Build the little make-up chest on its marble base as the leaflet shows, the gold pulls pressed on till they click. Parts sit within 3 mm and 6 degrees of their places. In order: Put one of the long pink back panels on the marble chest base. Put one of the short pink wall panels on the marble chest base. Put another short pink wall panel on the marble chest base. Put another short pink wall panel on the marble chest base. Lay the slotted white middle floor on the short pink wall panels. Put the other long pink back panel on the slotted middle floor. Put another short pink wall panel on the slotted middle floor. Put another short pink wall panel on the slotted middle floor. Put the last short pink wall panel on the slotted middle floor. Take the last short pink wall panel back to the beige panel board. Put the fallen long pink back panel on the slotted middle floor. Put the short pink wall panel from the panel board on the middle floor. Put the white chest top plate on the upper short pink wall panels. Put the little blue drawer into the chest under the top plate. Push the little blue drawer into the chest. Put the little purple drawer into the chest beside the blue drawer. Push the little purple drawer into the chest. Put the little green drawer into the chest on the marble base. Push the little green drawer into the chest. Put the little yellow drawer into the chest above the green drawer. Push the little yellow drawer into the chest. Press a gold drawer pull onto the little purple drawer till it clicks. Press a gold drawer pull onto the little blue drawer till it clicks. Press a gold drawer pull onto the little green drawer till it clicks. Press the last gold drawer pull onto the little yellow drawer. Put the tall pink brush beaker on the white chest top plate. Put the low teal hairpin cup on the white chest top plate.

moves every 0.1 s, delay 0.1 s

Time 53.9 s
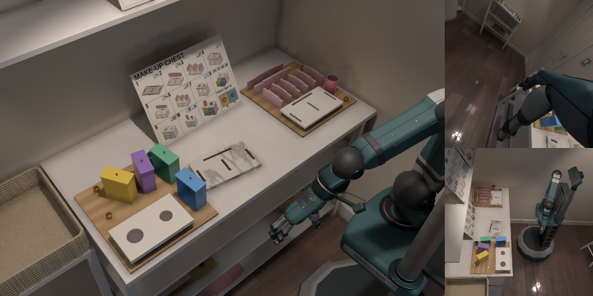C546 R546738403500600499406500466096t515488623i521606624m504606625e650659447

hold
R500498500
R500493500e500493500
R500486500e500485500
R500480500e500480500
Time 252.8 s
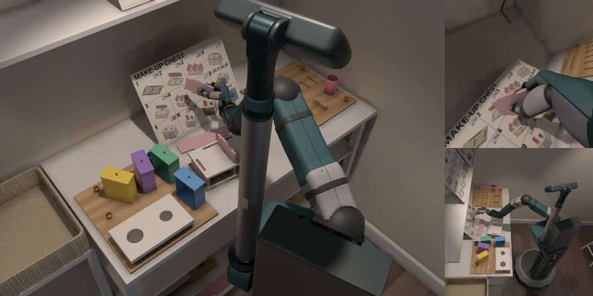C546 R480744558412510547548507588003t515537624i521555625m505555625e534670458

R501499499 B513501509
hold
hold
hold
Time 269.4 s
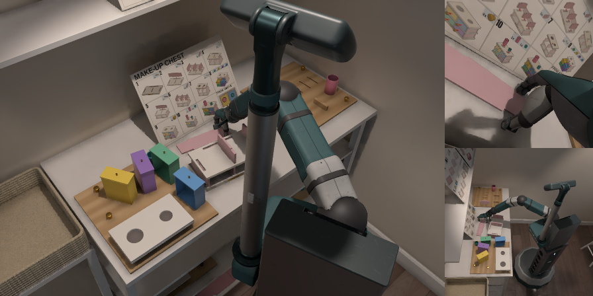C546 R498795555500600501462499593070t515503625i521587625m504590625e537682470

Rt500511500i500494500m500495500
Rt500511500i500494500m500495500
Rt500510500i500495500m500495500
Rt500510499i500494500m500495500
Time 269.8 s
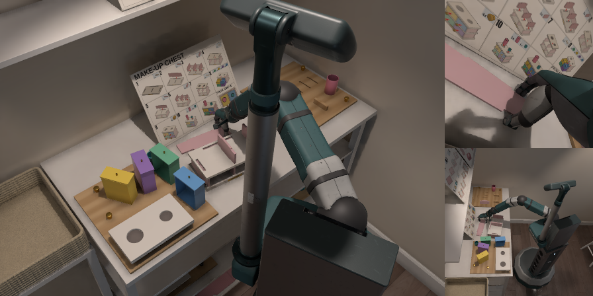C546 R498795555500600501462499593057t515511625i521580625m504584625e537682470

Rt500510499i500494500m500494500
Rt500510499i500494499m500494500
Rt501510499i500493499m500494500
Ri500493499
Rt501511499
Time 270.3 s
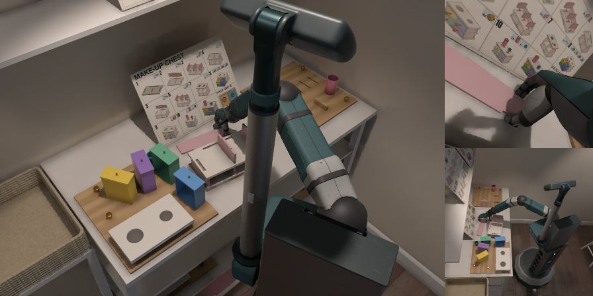C546 R498795555500600501462499593046t515515624i521575625m504578626e537682470

hold
Rm500496499
R501502500
R506501504500501500500
R513500509500503500500
R521500514501504500500
R527500518501505500500
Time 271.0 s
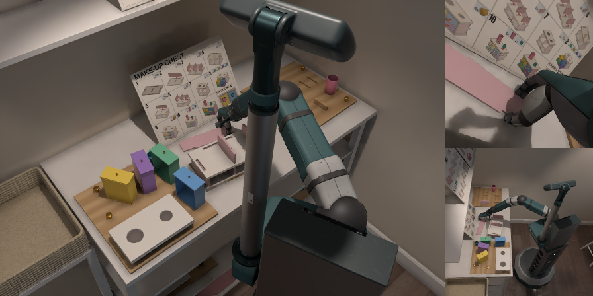C546 R502794557500600501465499594046t516515625i521575625m504578625e538683470

R531500520500506500500
R534500521500506500500
R536500520501506500500
R537500519501506500500
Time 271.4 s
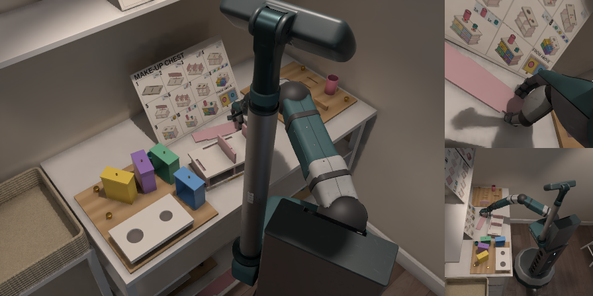C546 R515794566500600501473499596046t516515625i521575625m504578625e544685473

R539500514500507500500
R540500508500507500500
R538500500501506500500
R533500494501505500500t499511498
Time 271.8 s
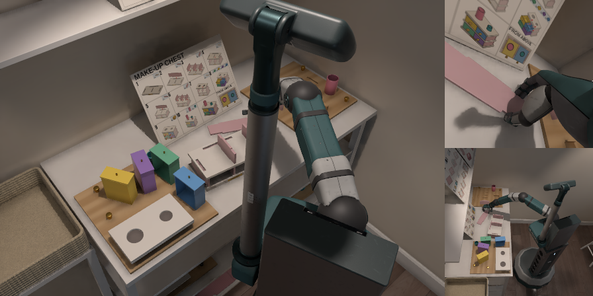C546 R532794571500600501483499599046t516515625i521576625m504578625e552687476

R525500492500503500500
R517500492500502499500
R508500496
hold
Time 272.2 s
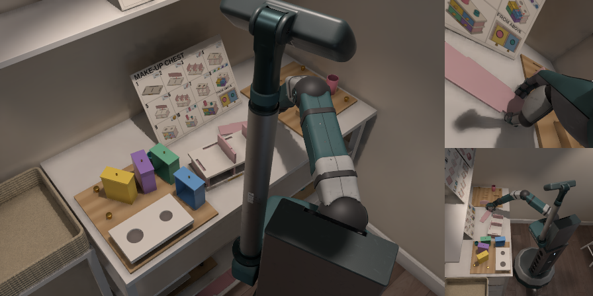C546 R542794568500600502487498599046t516516624i521576625m504578625e557683475

R501500500
hold
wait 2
R500497500t499515498i500491499m500494499
R500494500t499516498i500490499
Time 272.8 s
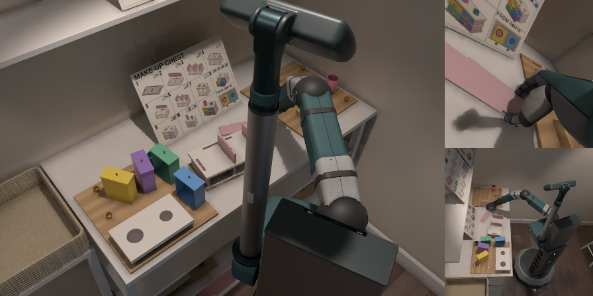C546 R542794568500600501487499599046t516516624i521576625m504578625e557682475

R500492500t500517497i500489498m500493498
R500492500
R500492500
R500493500
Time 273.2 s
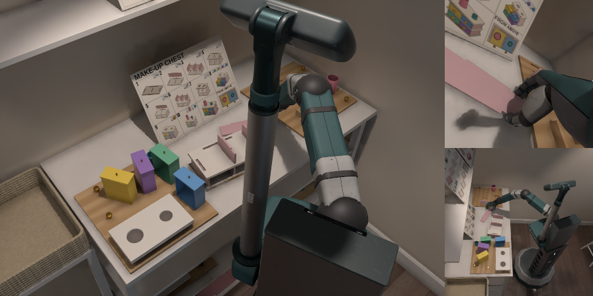C546 R542791568500600501487499599033t515524623i521570624m504574624e557680474

R500496500t501508499i500494499m500494500
Rt500495503i500501502m500498502
Rt500495503i500501502m500498502
Rt499497502i500500501m500497501
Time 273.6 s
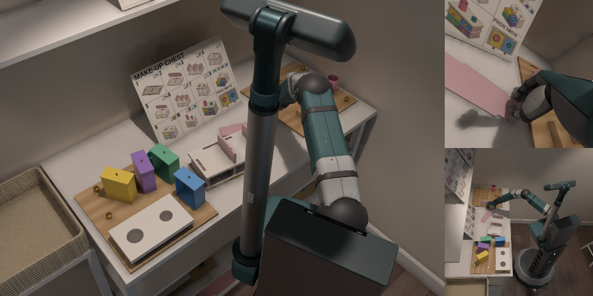C546 R542790568500600501487499599021t515531623i521565625m504569625e557679474

Rt500502501i500496500m500495500
Rt500504500i500496500m500495500
Rt500505500i500496500m500495500
Rt500505500i500496500m500495500
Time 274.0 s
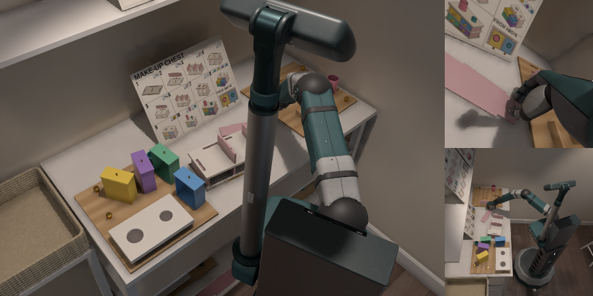C546 R542790568500600501487499599016t515531624i521562625m504564625e557679474

Ri500496500m500495500
Rt500504500i500496500m500495500
Rt500497500i500502500m500503500
Rt500483500i500518500m500517500
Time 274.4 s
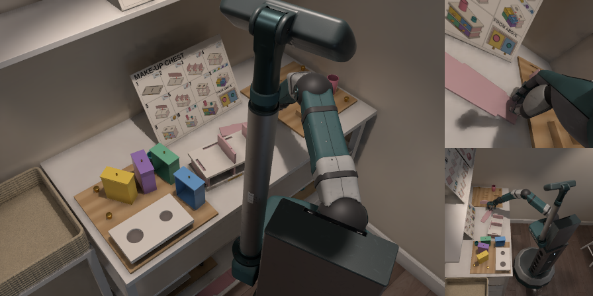C546 R542790568500600501487499599006t515536624i521557625m504558625e557679474

Rt500473500i500522501m500524500
Ri500523500m500519500
Rm500512500
hold
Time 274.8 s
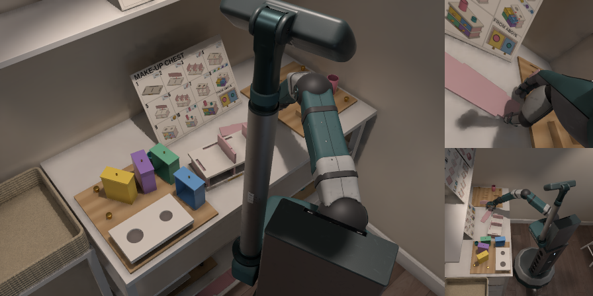C546 R542790568500600501487499599055t515511625i521581626m504581626e557679474

hold
hold
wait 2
R500505498
R500510496
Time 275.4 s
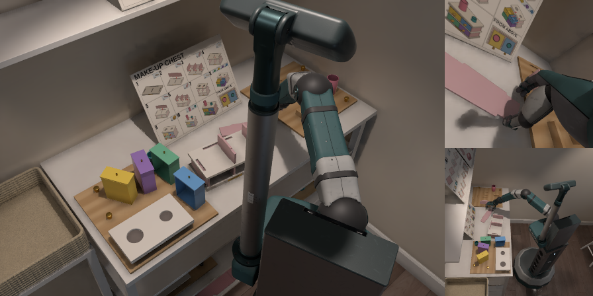C546 R542790568500600501487499599061t515509624i521585625m504585626e557679474

R500511497
R500509497
R503505494
R505501489500501500500
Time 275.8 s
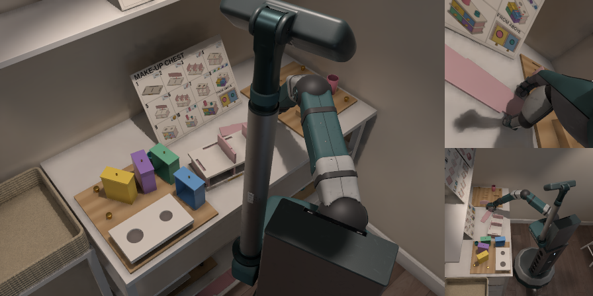C546 R542794567500600501487499599061t515509624i521585625m504585626e557681475

R507500486
R508500486500501500500
R507500486
R507500485500501500500
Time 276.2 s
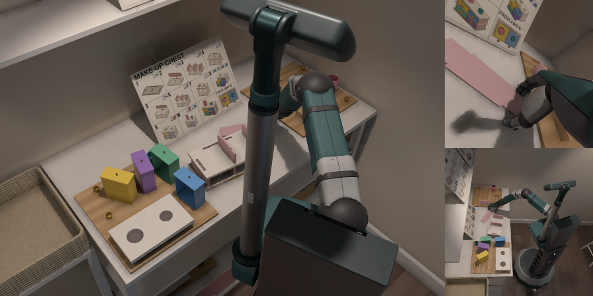C546 R545794562500600502488498599061t515509624i521585625m504585626e558677473

R507500485
R507500486499501500500
R506499488
R504500490500501500500
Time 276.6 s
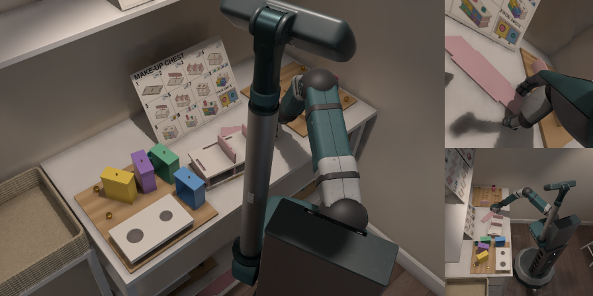C546 R548794555500600502490498599061t515509624i521585625m504585626e560673472

R503500494
hold
hold
hold
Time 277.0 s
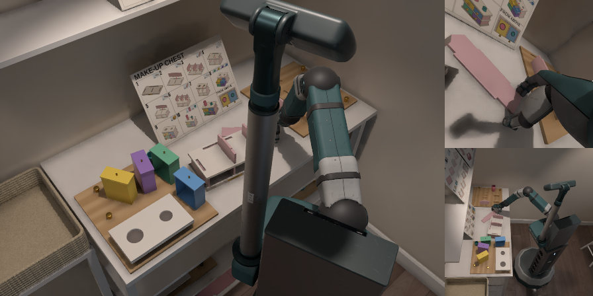C546 R549794552500600502491498600061t515509624i521585625m504585626e560671471

R496500501500499500500
R493499502
R491499503500499500500
R491500504500498500500
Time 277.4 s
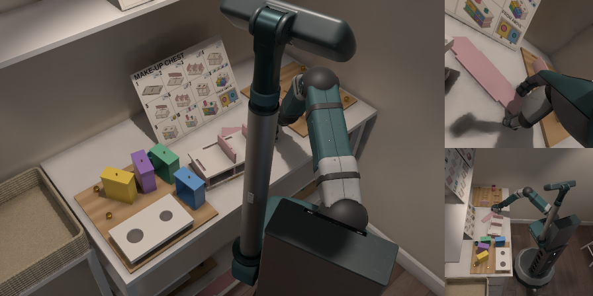C546 R547794553500600502490498599061t515509624i521585625m504585626e560672471

R494502503
R498503501
hold
hold
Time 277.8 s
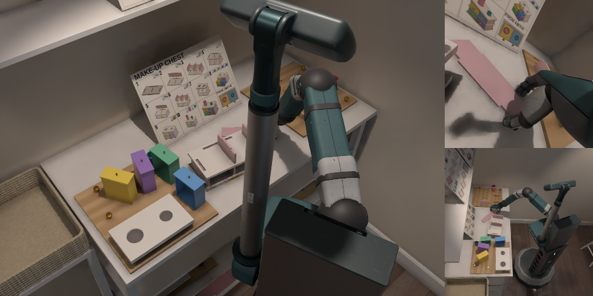C546 R545795554500600502488498599062t515508624i521585625m504585626e558673471

Rt500507500i500495500m500495500
hold
Ri500495500m500495500
Ri500495500m500495500
Ri500495500m500494500
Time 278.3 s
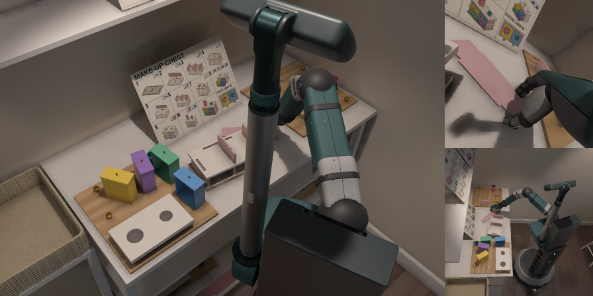C546 R545795554500600501488499599054t515511624i521581625m504580626e558673471

Rt501500500i500495500m500494500
Ri500495500m500494500
R500502500500500500500i500501500m500494500
Rm500494500
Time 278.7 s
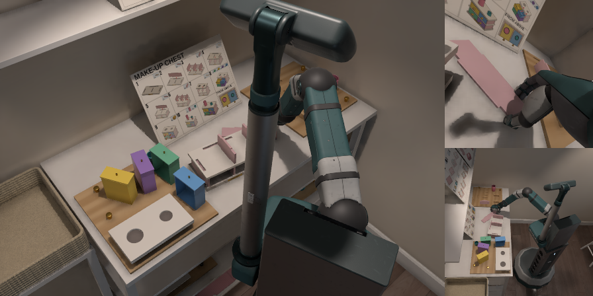C546 R545795554500600501488499599049t515511624i521576626m504573626e558673471

Rt500505500i500498500m500499500
Rt500510500i500494500m500499499
Rt500512499i500492499m500498498
hold
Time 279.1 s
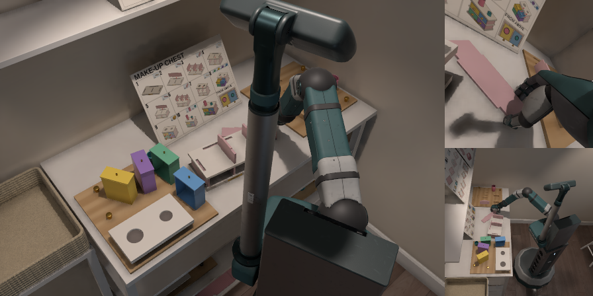C546 R545794554500600502488498599048t515511624i521575626m504572626e558673471

Rt500511499i500493499m500495499
hold
hold
R507501498500501500500
R514500496500502500500
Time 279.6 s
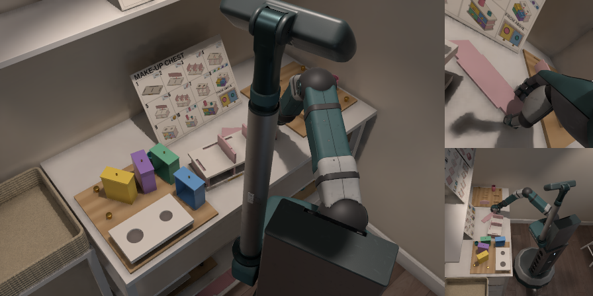C546 R545795554500600501488499599046t515512624i521574626m504571625e558673471

R519500495500503500500
R521500494500504500500
R523500493500504500500
R522500491500504500500
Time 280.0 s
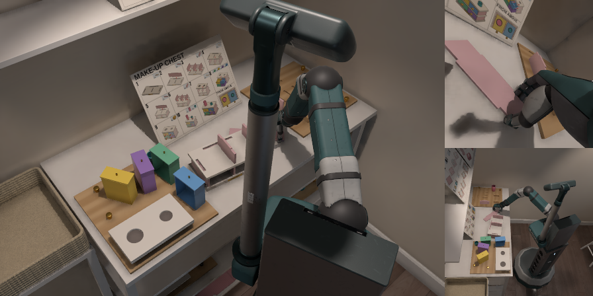C546 R553794552500600501493499600046t515512624i522574626m504571626e562671471

R521500488500504500500
R519500486500503500500
R517500485500503500500
R516500484500503500500
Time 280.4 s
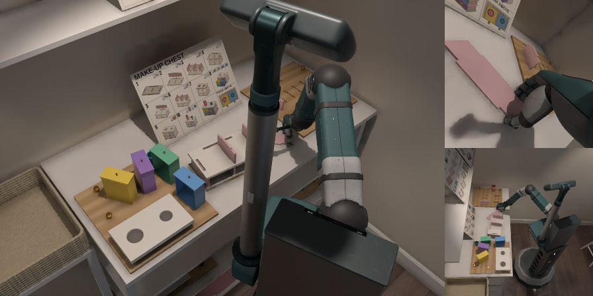C546 R562794546500600501499499600046t515512624i522574626m504572626e566668470

R515500483500503500500
R514500483
R514500483500502500500
R514500483500503500500
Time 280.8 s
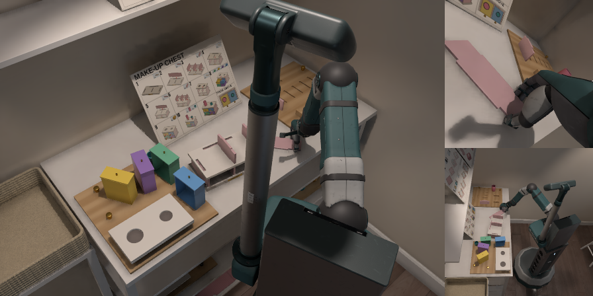C546 R568794539500600502503498600046t515512624i522574626m504572626e569665468

R514500483500503500500
R514500483499503500500
R513500483499503500500
R514500483500503500500
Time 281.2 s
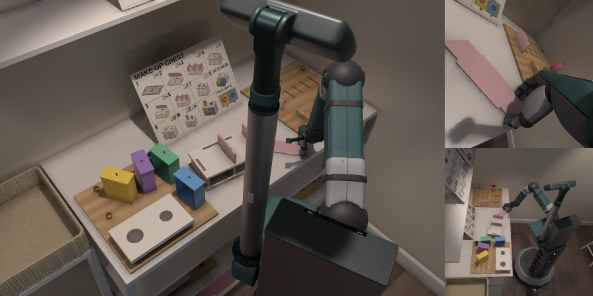C546 R574794531500600501508499600046t515512624i522574626m504572626e572662466

R513500483500503500500
R512500484500503500500
R510500487
R508500490500501500500
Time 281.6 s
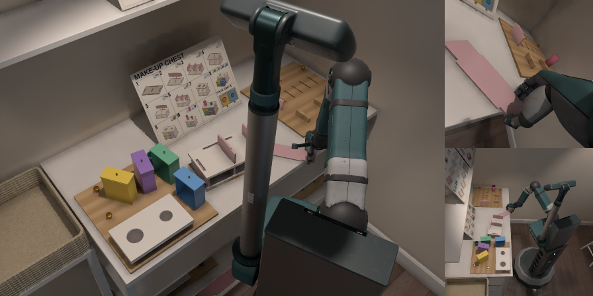C546 R579794524500600502512498599046t515512624i522574626m504572626e575660464

hold
hold
R501500500500500500500
hold
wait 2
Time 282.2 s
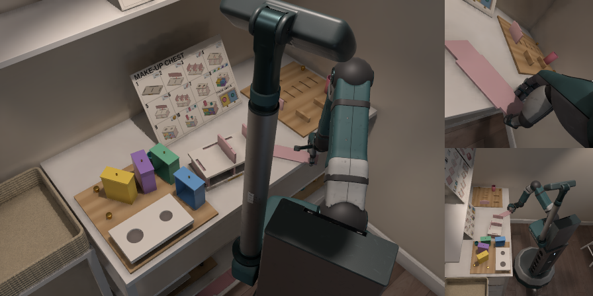C546 R581794522500600502513498599046t515512624i522574626m504572626e577659463

R502500497500501500500
R505500494
R506500493500501500500
R506500493500502500500
R506500493
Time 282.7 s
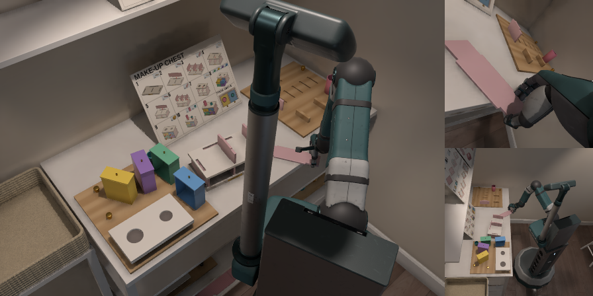C546 R582794520500600502515498599046t515512624i522574626m504572626e578659463

R505500493500501500500
R505500494500501500500
R506500494500502500500
R506500494t502511499i499494499m500497499
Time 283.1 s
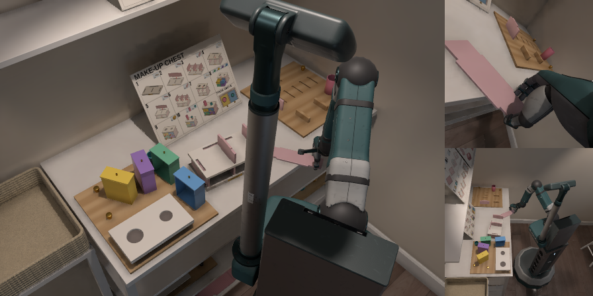C546 R585795517500600502517498599046t515512624i522574626m504572626e579658462

R505501494500501500500
R505501494500501500500
R505500494500501500500
R505500494500501500500
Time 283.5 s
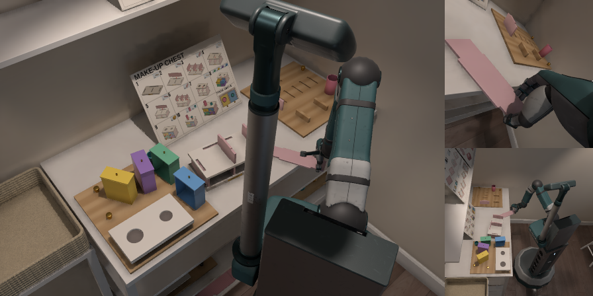C546 R587795515500600502519498598046t516512624i521574626m504572625e580658462

R504501495t499511499
R502501497499501500500
R501500499
R500500500500500500500
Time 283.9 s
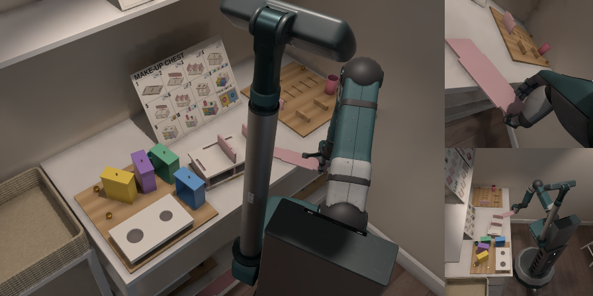C546 R588795513500600501521499598046t516512624i521574626m504572625e581658461

R500500500
Rt500508499i500495499
Rt500503500i500498500m500499500
Rt500499500i500501500m500501500
Rt500497500i500503500m500504500
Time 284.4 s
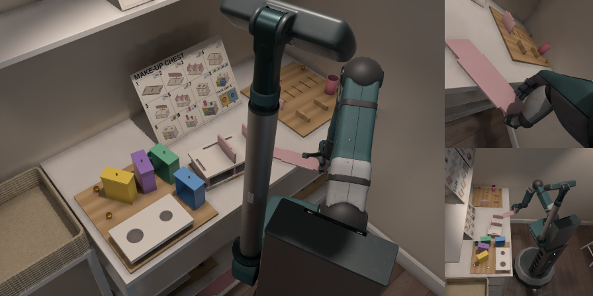C546 R588795513500600501521499598047t515511624i521575626m504572626e581657461

Rt500495500i500505500m500505500
Rt500486500i500517500m500519500
Rt500491500i500514500m500516500
Rt500497500
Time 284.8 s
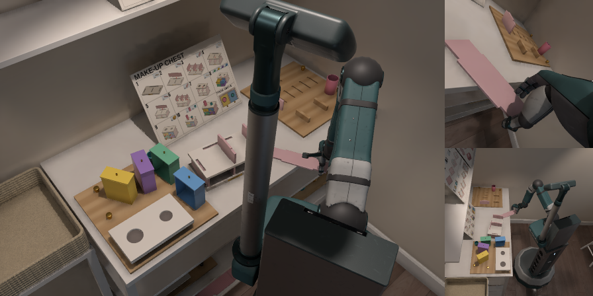C546 R588795513500600501521499598069t515502625i521586626m504585626e581657461

hold
hold
R500493500
R500485499
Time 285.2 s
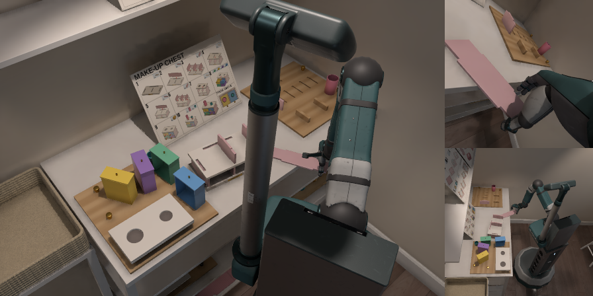C546 R588795513500600501521499598074t515502624i521591626m504591626e581657461

R500478499
R500474500
R500478500
R500486500
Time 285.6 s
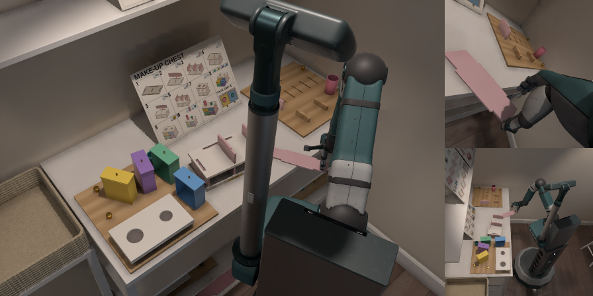C546 R588785513500600501521499598074t515502624i521591626m504591626e580650455

R500494500
hold
hold
R498499502502499500500t500506500i500495500m500494500
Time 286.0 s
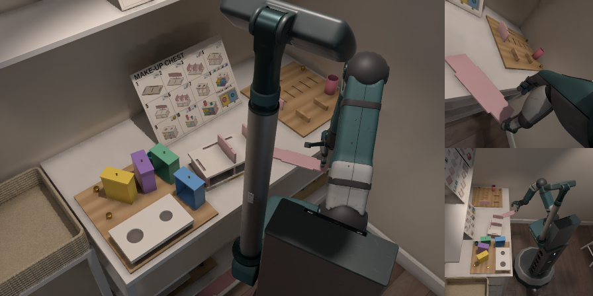C546 R588782513500600501521499598074t515502624i521591626m504591626e580648452

R495497506505499499500t500512500i500489500m500488500
R491496511510497498500i500489500m500488500
R487494516514496497500t500511500i500489500m500488500
R483492519517496497500t500510500i500489500m500487500
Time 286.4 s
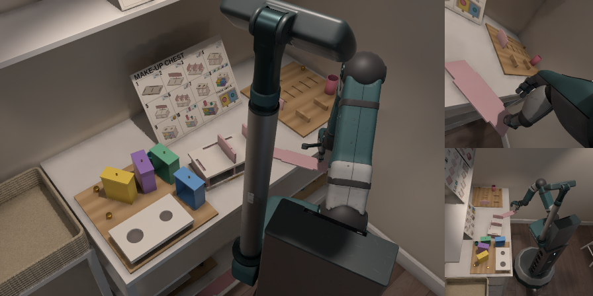C546 R586781517503599512517488598053t515513625i521581626m504580626e578648453

R480492521520495497500t500509500i500488500m500488500
R479492522521495498500t500509500i500494500m500494500
R478492522521495498500t500503500i500494500m500497500
R476492522521494498500t500504500
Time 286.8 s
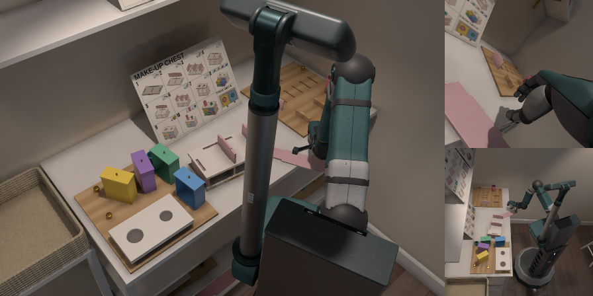C546 R577776527504591541509459591030t515523625i521569626m504567626e575653459

R475492522521494499500t500502499i500496499m500498499
R474493521521495500500t501509498i500494498m500496498
R474494521521495500500t500502500i500501500m500500499
R475494519520495500500i500502501
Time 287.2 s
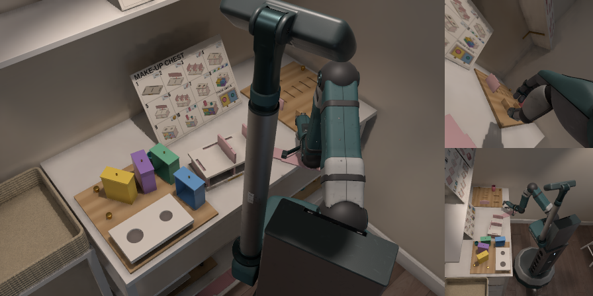C546 R567772537501574567502433574020t516529624i521563624m504565624e570663467

R476494517518495500500m500502501
R479495514516496500500i500501500
R484496511512497501500
R489498507508498501500
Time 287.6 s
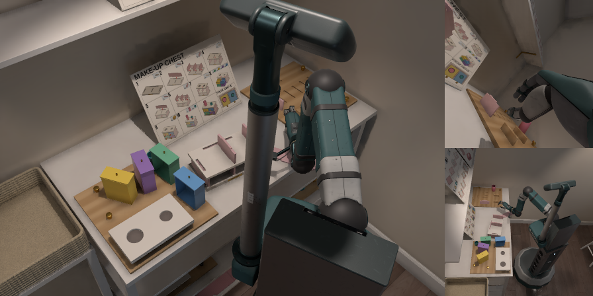C546 R557769545497555583497417555024t515527624i521566625m504567625e564675473

R493499504505499500500
R497499502503499500500
hold
R500500500500500500500
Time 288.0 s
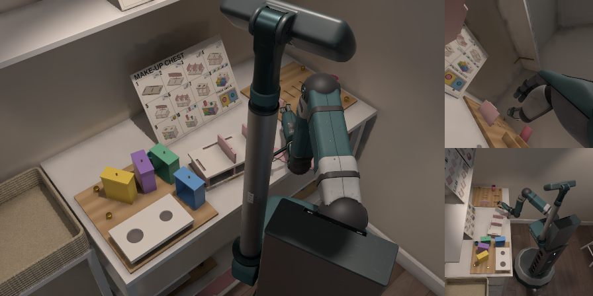C546 R555768547495550587497413549024t515527624i521566625m504567625e563679475

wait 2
B494500494
B482500484
B470501473
B459501462
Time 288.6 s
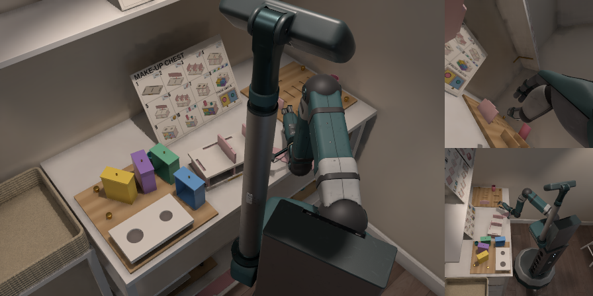C546 R557769545497550587498413550024t515527624i521566625m504567625e563679471

R501499499 B450502455
B443503449
B439503445
B437503444
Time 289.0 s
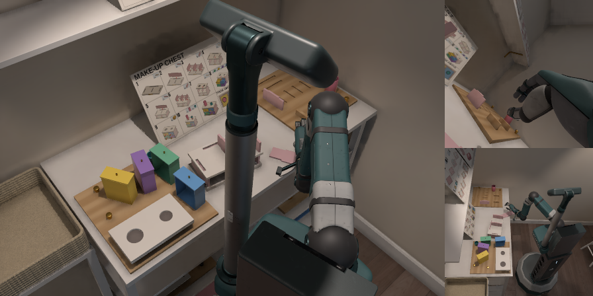C546 R568768525509550586505413550024t515527624i521566625m504567625e564679452

B438503444
R501500500 B442503447
B447503452
B456502461
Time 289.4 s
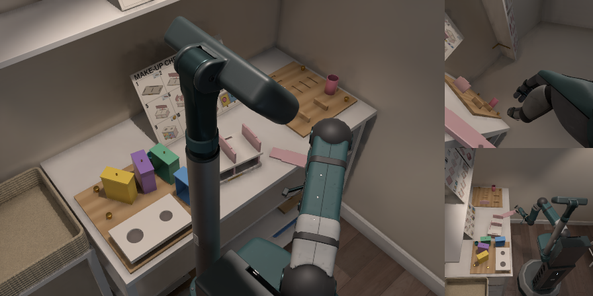C546 R577768499523550584513413548024t515527624i521566625m504567625e561679428

R500501501 B466501471
R500501501 B477501481
B489501491
R500500501
